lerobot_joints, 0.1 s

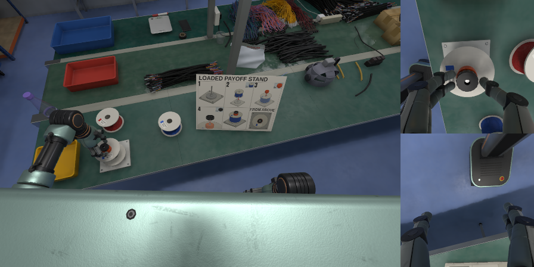R joints -42 6 135 4 -93 -86, 198 -249 143, 0 0 -100, 0 100 0, 126, tips 0 -75 146, 12 74 147, -12 74 147. L joints -4 38 92 38 -88 -170, 399 447 126, 0 0 -100, 99 15 0, 44, tips 0 31 146, 12 -29 147, -12 -30 146. Torso joints 851. Base. Camera 114 2 842, 45 1 -89, 2 -100 0
{"right_j1.pos": -41.6, "right_j2.pos": 5.7, "right_j3.pos": 134.5, "right_j4.pos": 4.2, "right_j5.pos": -92.8, "right_j6.pos": -86.0, "right_grip.pos": 100, "right_thumb_x.pos": 0.0, "right_thumb_y.pos": -74.9, "right_thumb_z.pos": 145.6, "right_index_x.pos": 11.5, "right_index_y.pos": 73.6, "right_index_z.pos": 146.7, "right_middle_x.pos": -11.5, "right_middle_y.pos": 73.6, "right_middle_z.pos": 146.7, "left_j1.pos": -4.0, "left_j2.pos": 38.3, "left_j3.pos": 92.3, "left_j4.pos": 38.4, "left_j5.pos": -87.6, "left_j6.pos": -169.8, "left_grip.pos": 35, "left_thumb_x.pos": 0.0, "left_thumb_y.pos": 31.2, "left_thumb_z.pos": 145.8, "left_index_x.pos": 11.5, "left_index_y.pos": -29.4, "left_index_z.pos": 146.6, "left_middle_x.pos": -11.5, "left_middle_y.pos": -29.7, "left_middle_z.pos": 146.3, "t1.pos": 850.6, "forward.pos": 0.0, "left.pos": 0.0, "turn_left.pos": 0.0}

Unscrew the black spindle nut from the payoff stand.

{"right_j1.pos": -41.6, "right_j2.pos": 5.7, "right_j3.pos": 134.5, "right_j4.pos": 4.1, "right_j5.pos": -92.8, "right_j6.pos": -86.0, "right_grip.pos": 100, "right_thumb_x.pos": 0.0, "right_thumb_y.pos": -74.9, "right_thumb_z.pos": 145.6, "right_index_x.pos": 11.5, "right_index_y.pos": 73.6, "right_index_z.pos": 146.8, "right_middle_x.pos": -11.5, "right_middle_y.pos": 73.6, "right_middle_z.pos": 146.8, "left_j1.pos": -4.0, "left_j2.pos": 38.3, "left_j3.pos": 92.3, "left_j4.pos": 38.4, "left_j5.pos": -87.6, "left_j6.pos": -169.8, "left_grip.pos": 30, "left_thumb_x.pos": 0.0, "left_thumb_y.pos": 26.1, "left_thumb_z.pos": 145.8, "left_index_x.pos": 11.5, "left_index_y.pos": -25.4, "left_index_z.pos": 146.6, "left_middle_x.pos": -11.5, "left_middle_y.pos": -25.7, "left_middle_z.pos": 146.3, "t1.pos": 850.6, "forward.pos": 0.0, "left.pos": 0.1, "turn_left.pos": 0.0}
